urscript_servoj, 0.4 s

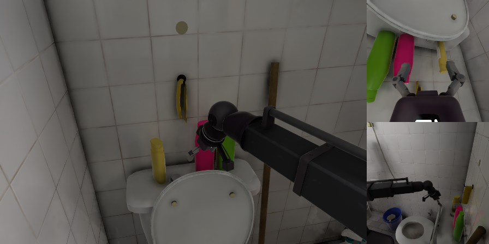R joints -23 108 112 0 -62 0, 780 309 916, 43 19 -88, -39 92 0, 70. Torso joints 588. Camera 170 452 1381, 86 -13 -49, -17 -99 -3
servoj([-0.3997, 0.108, 0.112, 0.0048, -1.0773, -0.0005])
rq_move(0)
set_torso([0.588])

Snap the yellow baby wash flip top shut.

halt
